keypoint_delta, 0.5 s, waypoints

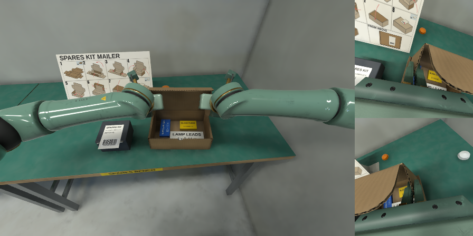R 127 375 424, -1 68 73, 100 7 -6, 5. L -102 375 421, 0 69 73, 99 -7 7, 5. Base. Head 0 47. Camera 1352, 0 73 68, 100 0 0

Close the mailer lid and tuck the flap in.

R491587439505425547514424547 L510588439495424548486423547 B500500500 E500500
